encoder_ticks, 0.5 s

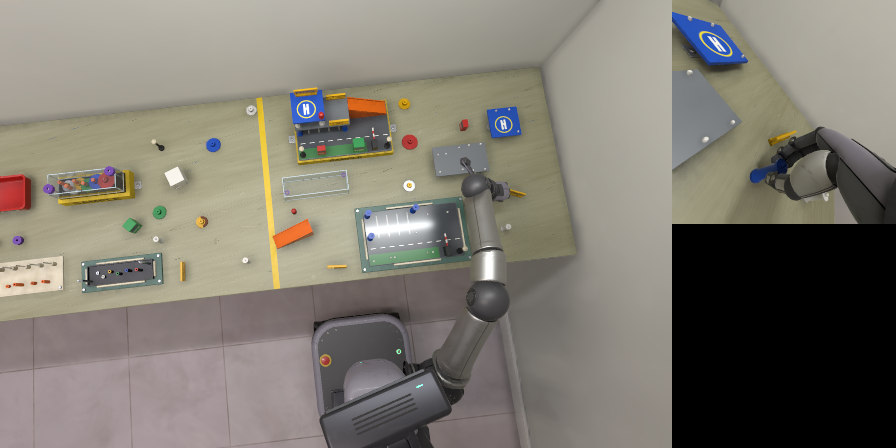R joints 139 20 -2 71 124 66 -81, 553 -401 48, 0 0 -100, 0 -100 0, 7, tips 13 29 104, 20 50 105, 5 47 106, -8 34 54. Torso joints 550. Base. Camera 309 70 1319, 16 -1 -99, -12 -99 0
3624,2277,2031,2861,3460,2796,1122,7,13,29,104,20,50,105,5,47,106,-8,34,54,550,0,0,2048

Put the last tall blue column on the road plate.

3777,2236,2050,2991,3453,2799,1066,0,14,38,102,19,46,104,5,42,104,-8,34,51,550,0,0,2048
